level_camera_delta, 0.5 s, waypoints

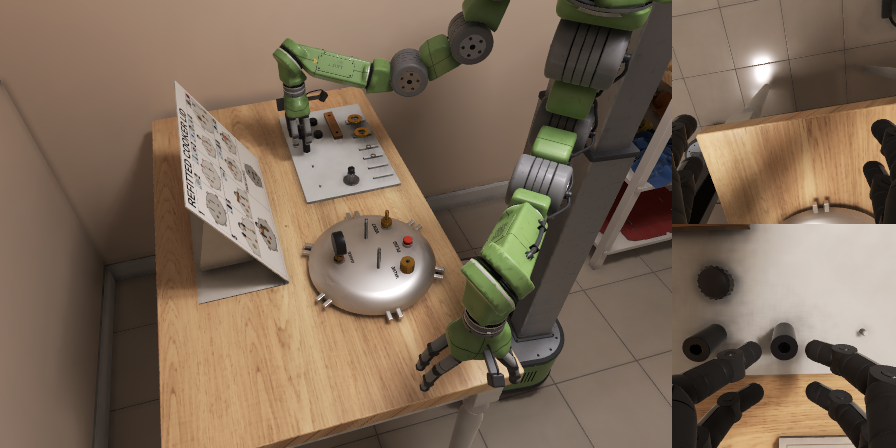R -135 895 1228, 0 100 0, 26 0 -96, 32, tips 18 -24 147, 18 24 147, -18 25 147, -18 -25 147. L 195 792 420, 0 100 1, -100 0 -7, 126, tips 18 74 147, 18 -74 147, -18 -74 147, -18 74 147. Base. Camera 1730, -2 72 70, 100 3 0

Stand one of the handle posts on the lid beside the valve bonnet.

R500517499500500500499i500500500m500500500r500500500 L500500500 B500500500
